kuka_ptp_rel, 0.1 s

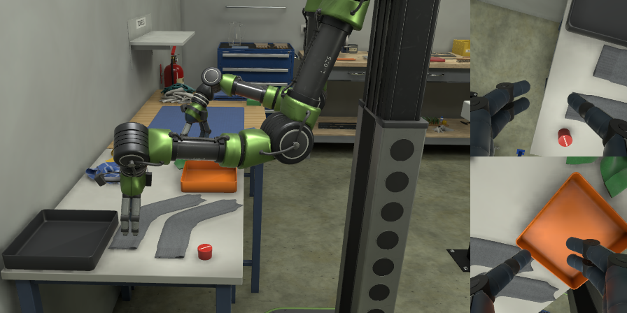R joints 15 -7 110 35 -79 116, 468 -256 158, 7 -2 -100, -67 -75 -3, 42, tips 0 -30 145, 12 29 147, -12 29 147. L joints 16 14 84 40 -98 85, 568 289 153, 10 2 -99, 13 -99 -1, 45, tips 0 32 146, 12 -30 147, -12 -30 147. Torso joints 776. Base. Camera 319 1194 686, 0 -93 -37, -100 -1 1

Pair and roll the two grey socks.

R: PTP_REL {A1 -2.82, A2 0.24, A3 -0.71, A4 -1.22, A5 1.90, A6 3.07}
R: GRIP(44.1)
L: PTP_REL {A1 -2.24, A2 1.25, A3 -2.15, A4 -0.16, A5 0.84, A6 0.95}
L: GRIP(45.2)
